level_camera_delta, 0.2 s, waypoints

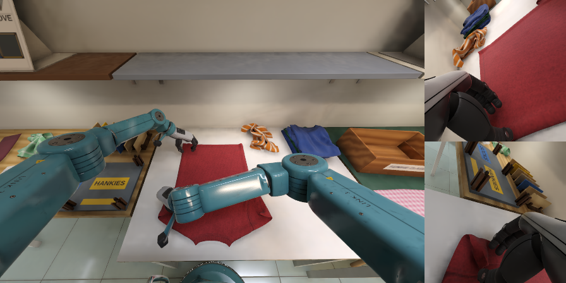R -142 522 184, 0 100 -1, -75 0 67, 35, tips 15 22 124, 21 72 125, 4 72 125. L -124 533 462, 0 100 0, -97 0 -26, 35, tips 15 -22 124, 21 -72 125, 4 -72 125. Base. Head 0 46. Camera 1339, 0 72 70, 100 0 0

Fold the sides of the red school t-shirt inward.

R500513500500499500499t500499500i500500500m500501500 L500508500500500499501t500501500i500499500m500500500 B500500500 E500499
